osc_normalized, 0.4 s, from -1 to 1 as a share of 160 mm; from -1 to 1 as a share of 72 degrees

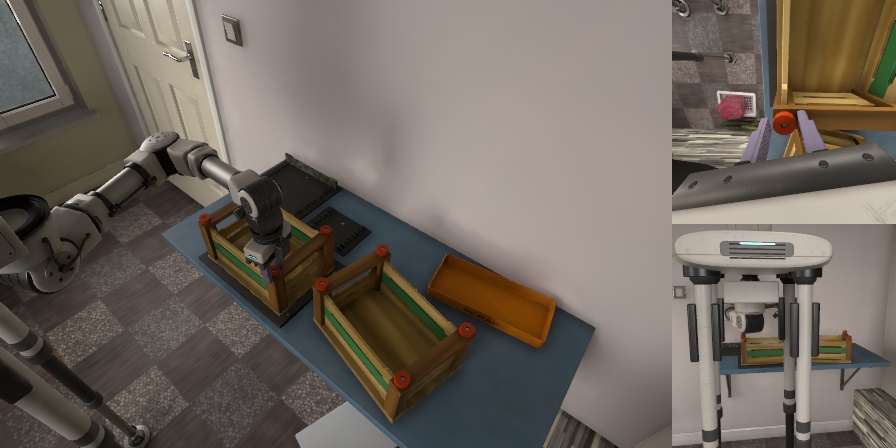R 583 -244 159, 0 0 -100, 97 24 0, 38. Base. Camera 243 -721 873, 54 46 -70, 65 -76 1

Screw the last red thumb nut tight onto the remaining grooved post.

[0.002, -0.002, -0.002, -0.001, 0.000, 0.454, 0.31, 0.000, 0.000, 0.000]
